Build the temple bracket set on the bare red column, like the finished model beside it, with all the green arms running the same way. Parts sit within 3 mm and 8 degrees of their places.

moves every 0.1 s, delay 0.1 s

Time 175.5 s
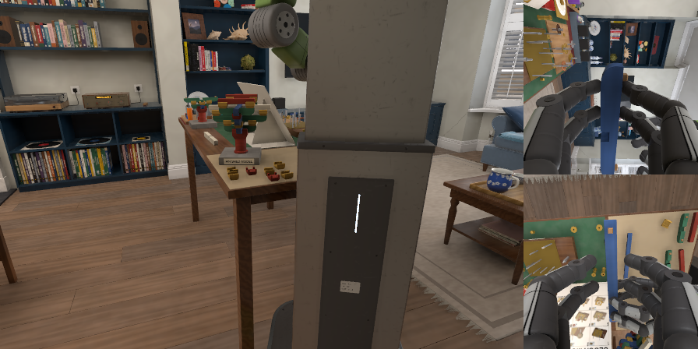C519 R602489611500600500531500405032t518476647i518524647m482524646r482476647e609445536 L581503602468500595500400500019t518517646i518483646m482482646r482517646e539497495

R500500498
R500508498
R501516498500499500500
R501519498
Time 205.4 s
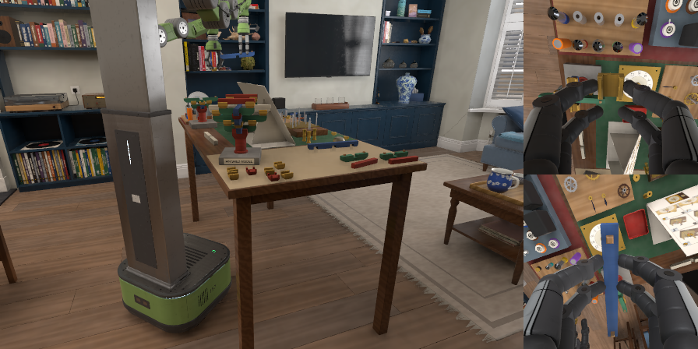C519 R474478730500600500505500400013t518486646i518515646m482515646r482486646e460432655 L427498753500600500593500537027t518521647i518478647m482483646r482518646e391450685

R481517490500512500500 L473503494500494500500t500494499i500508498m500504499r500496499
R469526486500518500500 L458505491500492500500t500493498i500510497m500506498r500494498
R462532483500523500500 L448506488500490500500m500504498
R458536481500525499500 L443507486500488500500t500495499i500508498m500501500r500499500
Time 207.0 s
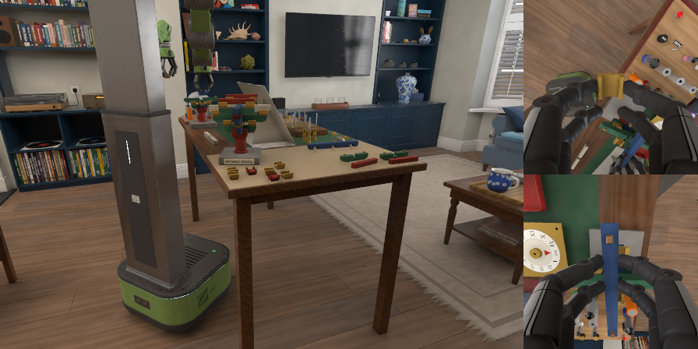C519 R416530710500600499407500463013t518486646i518515646m482515646r482486646e432486636 L358508742500600500564500577027t518521647i518478647m482483646r482518646e358465667

Lm500503499
Lm500501500
Lt500496499i500505499m500499500r500501500
L500499498t500497499i500504499r500502500
Lm500497500
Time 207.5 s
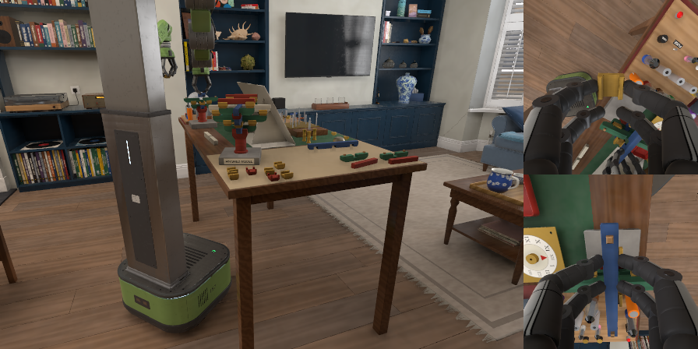C519 R414532709501600499406500467013t518486646i518515646m482515646r482486646e431486636 L358508742500600500564500577027t518521647i518478647m482485645r482516645e358465667

R502499499 Li500504499r500502500
Lm500498501r500502501
Lt500496499i500505499m500501500r500499500
R501499498 Lt500495498i500507498m500503499r500497499
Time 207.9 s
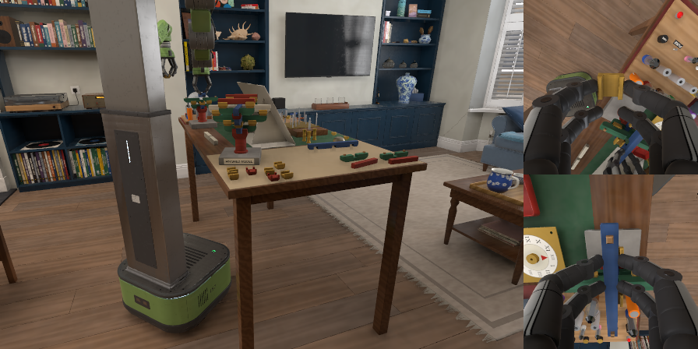C519 R414532709500600499406500467013t518486646i518515646m482515646r482486646e431486636 L358508742500600500564500577027t518521647i518478647m482483646r482518646e358465667

Li500508498m500504499
Li500507499m500502500
R500500498501500500500 Lt500496499
R498502498502500501500 Li500507498
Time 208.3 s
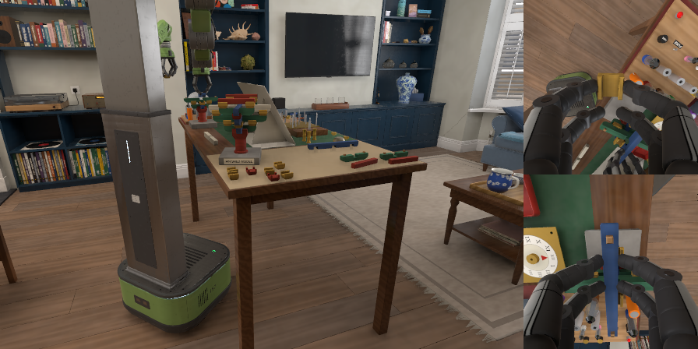C519 R414532709501600500406500467013t518486646i518515646m482515646r482486646e431487636 L358508742500600500564500577027t518520647i518478647m482486645r482515645e358465667

R497503497502500501500
R498503497502500501500 Lt500496499i500506498m500499500r500501501
R499504498503500501500 Lt500497499i500504499m500498500r500502501
R500505498503500501500 Lr500503501
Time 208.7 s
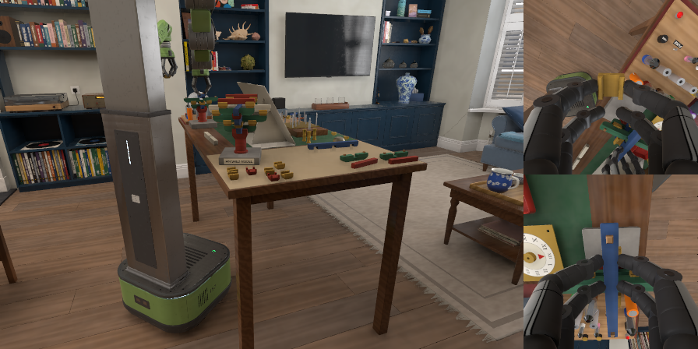C519 R413534709499600503406500467013t518486646i518515646m482515646r482486646e431489634 L358508742500600500564500577027t518521647i518479647m482485645r482516645e358465667

R500505498503500501500 Li500503499m500497500
R500505498503500502500 Li500504499m500499500
R500505498503500502500 Lt500496499i500506498m500501500r500499500
R501505498 Lt500494498i500508497m500504499r500496499
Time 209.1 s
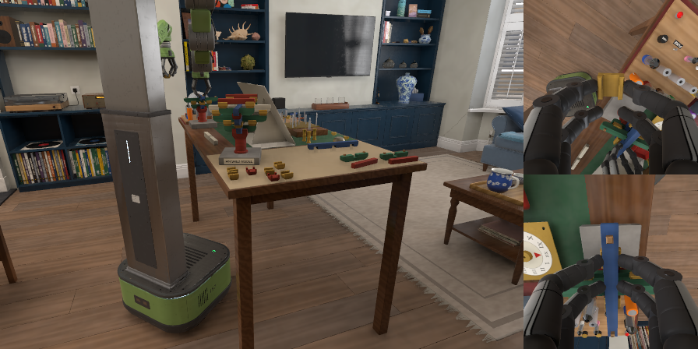C519 R413536709497600507406500467013t518486646i518515646m482515646r482486646e432492631 L358508742500600500564500577027t518521647i518478647m482483645r482517646e358465667

R501505498 Li500509497m500505499r500495499
R501505498 Lm500503499
R500504498 Li500507498m500501500r500499500
R500503498 Lt500495499m500499500r500501500
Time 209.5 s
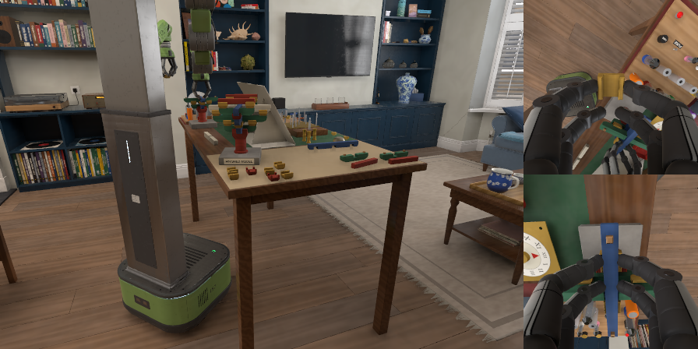C519 R413539709497600508406500467013t518486646i518515646m482515646r482486646e432493630 L358508742500600500564500577026t518521647i518479647m482487645r482513645e358465667

Lt500496499i500505499m500497501r500503501
Lt500497499i500504499r500503501
Lt500497499m500497501r500503501
Li500504499r500503500
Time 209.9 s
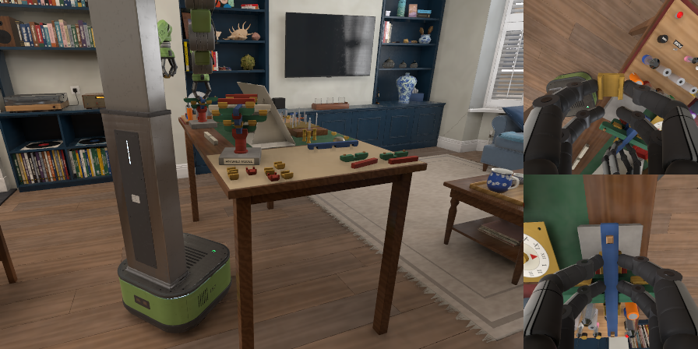C519 R413539709497600508406500467013t518486646i518515646m482515646r482486646e432493630 L358508742500600500564500577027t518521647i518478647m482484646r482517646e358465667

R501499499 Lr500502500
R501499500 Li500505499r500500499
Lt500495499i500507499m500502500r500498500
Lt500494498i500508498m500503499r500496499
Rt500505499i500493498m500493498r500507498
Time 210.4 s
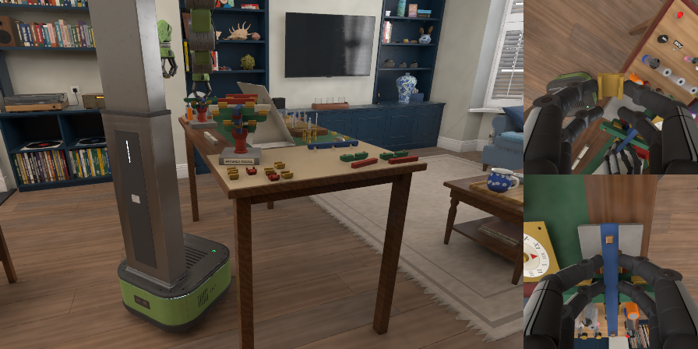C519 R413539709497600508406500467013t518486646i518515646m482515646r482486646e432493631 L358508742500600500564500577026t518521647i518478647m482485646r482516645e358465667

Rt500501500i500499500m500499500r500501500 Lt500495499i500507498r500499500
Rt500499500i500501500m500501500r500499500 Lt500497499i500506498m500499500r500501500
Rt500498500i500502500m500502500r500498500 Li500505499m500497501r500503501
Rt500498499i500502499m500502499r500498499 Lt500497499i500504499
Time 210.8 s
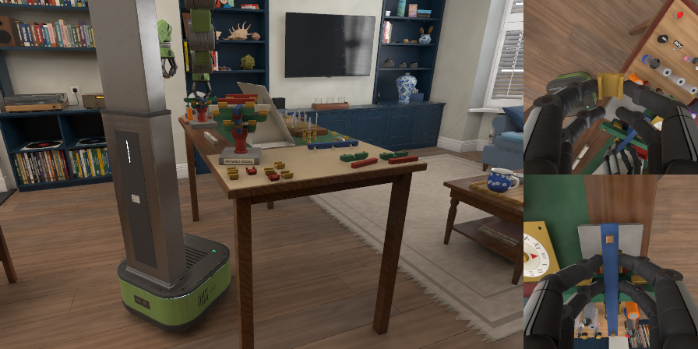C519 R413539709497600508406500467017t518484647i518517647m482517646r482484646e432493631 L358508742500600500564500577027t518521647i518478647m482485645r482516645e358465667

Rt500497500i500503500m500502500r500497500 Lt500497499i500503499m500497501r500503501
Rt500494500i500506500m500506500r500494500
Li500504498r500501500
Rt500496500r500495500 Li500506498m500501500r500499500
Rt500498500i500502500 Lt500496499i500507498m500502499r500498499
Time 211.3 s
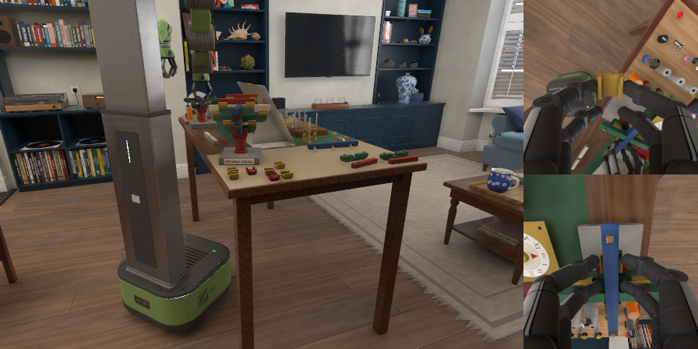C519 R413539709497600508406500467028t518478646i518522646m482522646r482479646e432493631 L358508742500600500564500577027t518521647i518478647m482483646r482518646e358465667

Lt500495499i500508498m500504499r500496499
hold
hold
Li500506499m500499500r500501500
Lt500496499i500505499
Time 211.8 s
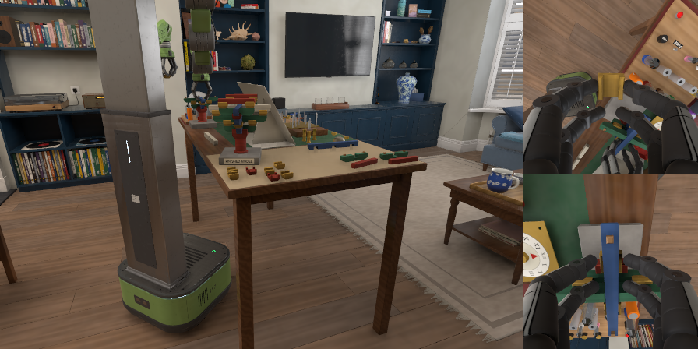C519 R413539709497600508406500467031t518477646i518523646m482523646r482477646e432493631 L358508742500600500564500577026t518521647i518479647m482486645r482514645e358465667

R501494498500501500500 L507500498500497500500t500497499i500504499m500497501r500503501
R503486498499501499500 L519503496500493500500i500504499m500497501r500503501
R511478498499502499500 L533508494500489500500t500498499
R523473497498505500500 L546511493500484500500i500503499
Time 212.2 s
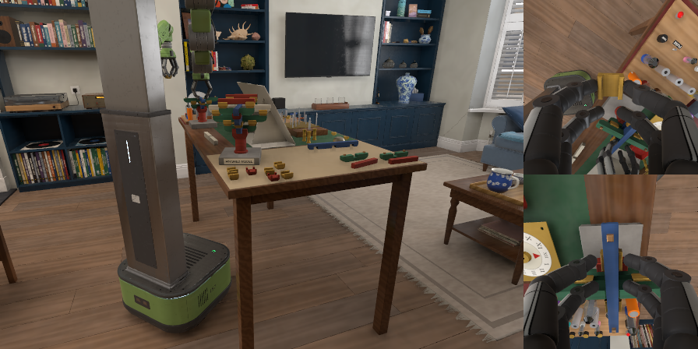C519 R414536709498600507405500468031t518477646i518523646m482523646r482477646e432491632 L363509741500600500558500581027t518521647i518478647m482484646r482517646e361468666

R535471495498508500500 L554513492500481500500m500498500r500502500
R545472494498510499500 L558514492500479500500t500497499i500504499m500499500r500500499
R550473494498511499500 L559514492500479499500t500495499i500507498m500502499r500498499
R551474494498511499500 L559514492500479499500t500494498i500509497m500505498r500495498
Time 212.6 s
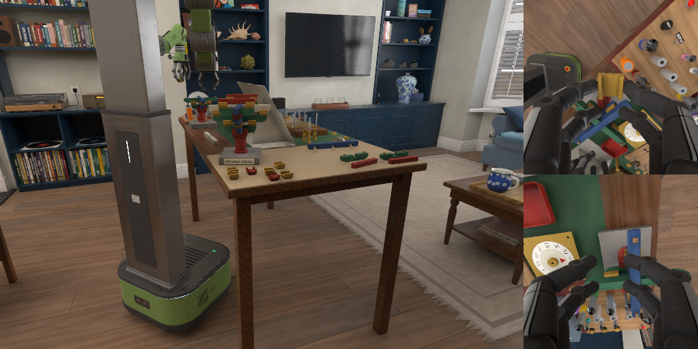C519 R430524707499600505402500480031t518477646i518523646m482523646r482477646e439488632 L386515738499600500533501594027t518521647i518478647m482482646r482518646e369475666

R551475494498511499500 L558515492500479499500t500493498i500511497m500507498r500494499
R552475494498511499500 L558515492501478500500i500510497m500505499
R553475494498511500500 L558514492501478500500t500494498i500509498m500502500r500498500
R553476494498511500500 L558514491501479499500t500495499i500507499m500499501r500501501
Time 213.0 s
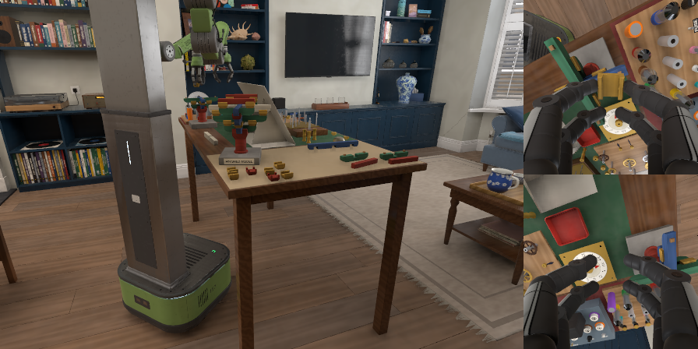C519 R452513704500600503400500496031t518477646i518523646m482523646r482477646e449479631 L411522734499600500501500600026t518520647i518479647m482488644r482512644e380481667

R552477494498511500500 L555513492500481499500t500496499i500506499m500497501r500503501
R552477494498511499500 L548512493500483499500t500497499i500505498m500496501r500504501
R552477494499511499500 L537509495501486499500i500504499m500496501r500504501
R551476494500512499500 L525507496501490499500t500498499
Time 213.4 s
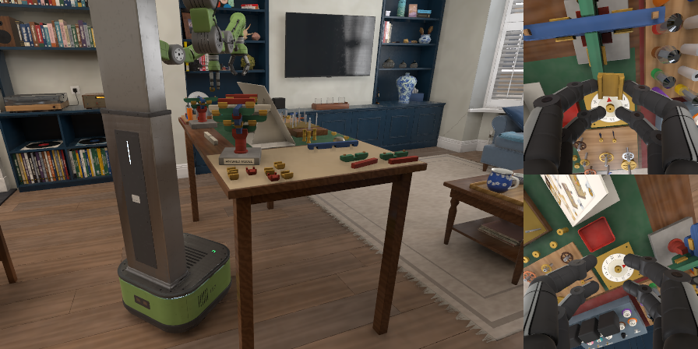C519 R472504702500600500401500511031t518477646i518523646m482523646r482477646e456470631 L432527730499600499477500597027t518521647i518478647m482486645r482514645e389483669

R550476494500512499500 L514504497500494499500i500503499m500497501r500503501
R549476494500511500500 L505501498
R545478495500510500500 Lt500497499i500505499m500499500r500500499
R540481495500508499500 Lt500495499i500507498m500502499r500498499
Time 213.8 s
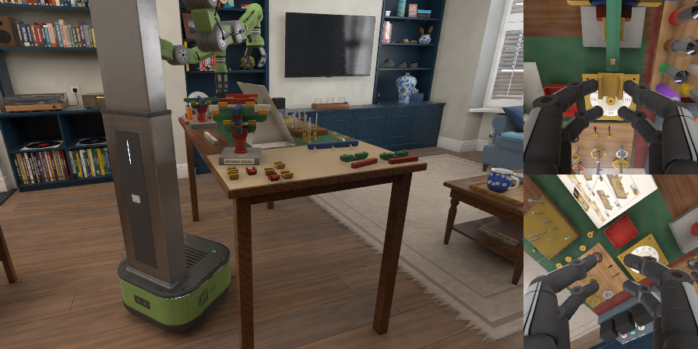C519 R494495699500600500404500528031t518477646i518523646m482523646r482477646e467460632 L440530729500600499467500594027t518521647i518478647m482483646r482518646e393483669

R531486496500506499500 Li500508498m500504499r500496499
R522489497500505499500 Lt500494498i500509497m500505498r500496499
R512493497500503499500
Lt500495499i500507498m500501500r500499500
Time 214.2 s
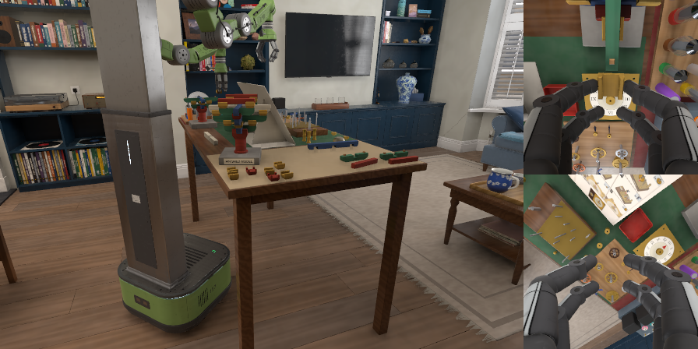C519 R510488697500600500408500538031t518477646i518523646m482523646r482477646e475453633 L440530729500600500467500595026t518520647i518479647m482486645r482514645e393483669

Lt500496499i500505499m500498501r500502501
Lt500497499m500497501r500503501
Li500504499m500497501r500503501
R499499499 Lt500497499m500497501r500503501
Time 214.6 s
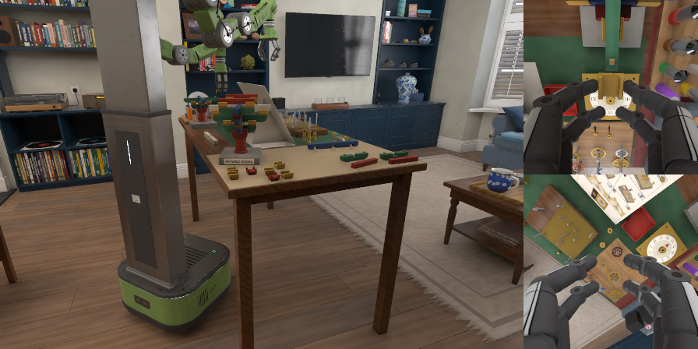C519 R510488697500600500408501538031t518477646i518523646m482523646r482477646e475453633 L439530729500600500467500595027t518521647i518478647m482485645r482515645e393483669

Li500504499
Re499486497 L499499500r500501500e501500502
L498498500
Li500505499
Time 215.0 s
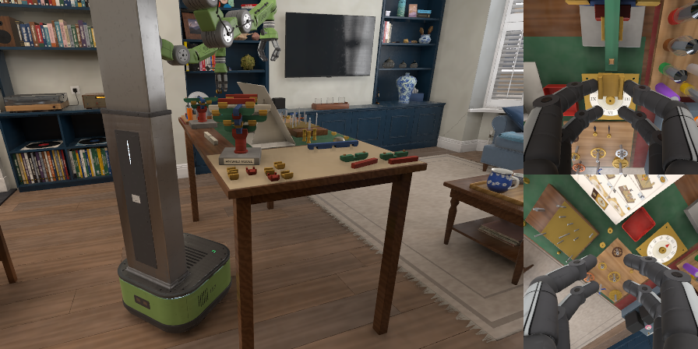C519 R510487697500600500408500538031t518477646i518523646m482523646r482477646e475450632 L440530730500600499467500595027t518521647i518478647m482483646r482518646e393483670

Lt500496499m500501500r500499500
Li500506498
L498500498
L493502496501499500500
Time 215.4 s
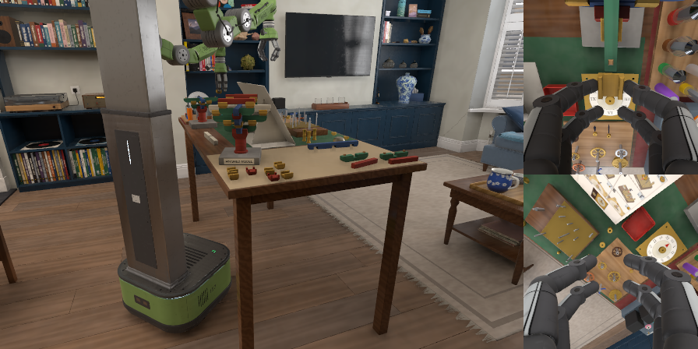C519 R510488697500600500408501538031t518477646i518523646m482523646r482477646e474449632 L439530729500600500467500595027t518521647i518478647m482484646r482517646e393483670

L488504494t500497499i500505499
L488505494i500504499m500499500r500501500
L491505495i500503499
L494506496m500498500
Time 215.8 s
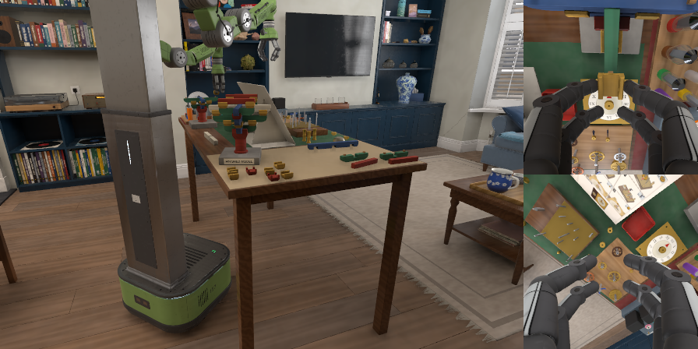C519 R510487697501600500408501538031t518477646i518523646m482523646r482477646e474449632 L435532728500600500466500594027t518521647i518478647m482483646r482517646e389487667

L496506498i500504499m500499500
L497505499i500506498m500501499r500499499
L498504499t500495499i500508498m500503499r500497499
Lm500504499
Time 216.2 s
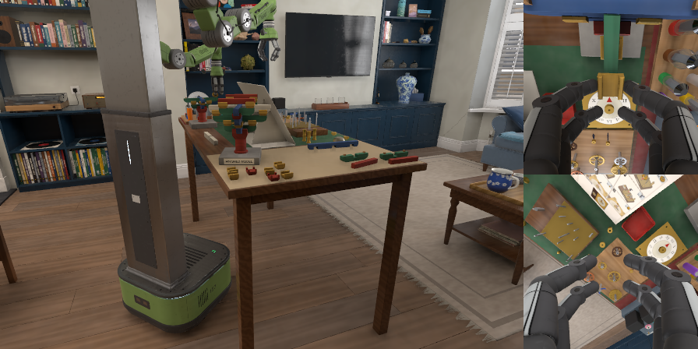C519 R510488697500600500408501538031t518477646i518523646m482523646r482477646e474449632 L434535728500600500467500594027t518521647i518478647m482484645r482517645e389488666

Lt500494498i500509498m500504499r500496499
Li500508498r500498499
Lt500495498i500506498m500499500r500501500
Lt500497500i500504499
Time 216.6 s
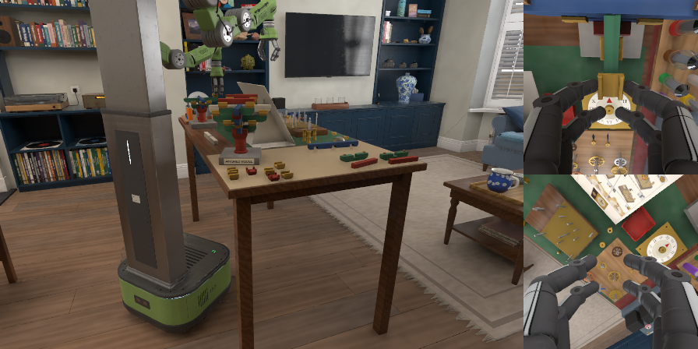C519 R510488697501600500408501538031t518477646i518523646m482523646r482477646e474449632 L434535727500600500467500594026t518520647i518478647m482487645r482514645e389488666

Lt500499500i500502500m500499501r500501501
Lt500501500i500499500m500499500
Lt500501500r500501500
Lt500502500i500498500m500498500r500502500
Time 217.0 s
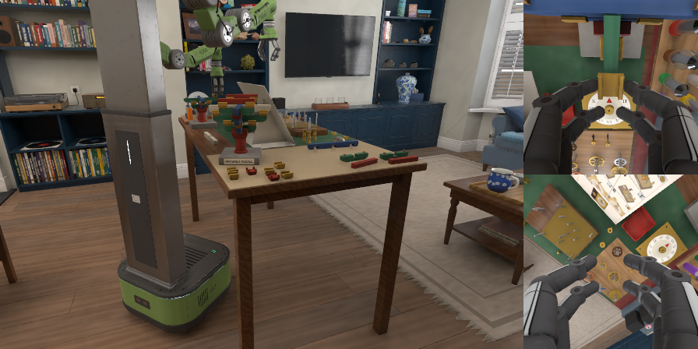C519 R510488697501600500408501538031t518477646i518523646m482523646r482477646e474449632 L434535727500600500467500594029t518522647i518477647m482485645r482515645e389488666

Lt500503500i500498500m500497500r500503500
Lt500505499i500495499m500492500r500508500
Lt500507500i500493500m500488501r500511501
Lt500505500i500495500r500510501
